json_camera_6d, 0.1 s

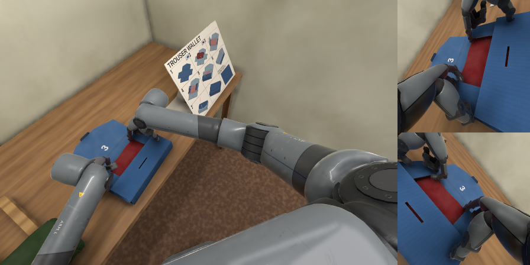R -222 23 774, 12 59 80, -97 -9 21, 67, tips 17 -9 122, 29 106 123, 6 44 75, -13 40 66. L -328 169 688, 8 74 67, 38 60 -71, 31, tips 18 -15 108, 27 -80 110, 6 -44 75, -13 -41 67. Base. Camera 689, 0 -59 -81
{"right": {"position": [-0.222, 0.023, 0.774], "rotation": [-0.197, 0.800, -0.566, -0.973, -0.089, 0.212], "gripper": 0.067, "thumb": [0.017, -0.009, 0.122], "index": [0.029, 0.106, 0.123], "middle": [0.006, 0.044, 0.075], "ring": [-0.013, 0.040, 0.066]}, "left": {"position": [-0.328, 0.169, 0.688], "rotation": [0.923, -0.311, 0.227, 0.376, 0.599, -0.707], "gripper": 0.031, "thumb": [0.018, -0.015, 0.108], "index": [0.027, -0.080, 0.110], "middle": [0.006, -0.044, 0.075], "ring": [-0.013, -0.041, 0.067]}, "base": [0.000, 0.000, 0.000]}

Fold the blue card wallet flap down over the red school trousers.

{"right": {"position": [-0.222, 0.023, 0.776], "rotation": [-0.198, 0.801, -0.565, -0.973, -0.093, 0.209], "gripper": 0.066, "thumb": [0.016, -0.008, 0.122], "index": [0.029, 0.105, 0.124], "middle": [0.006, 0.044, 0.075], "ring": [-0.013, 0.040, 0.066]}, "left": {"position": [-0.333, 0.177, 0.682], "rotation": [0.922, -0.311, 0.229, 0.377, 0.597, -0.708], "gripper": 0.029, "thumb": [0.018, -0.015, 0.108], "index": [0.027, -0.077, 0.109], "middle": [0.006, -0.044, 0.074], "ring": [-0.013, -0.041, 0.067]}, "base": [0.000, 0.000, 0.000]}
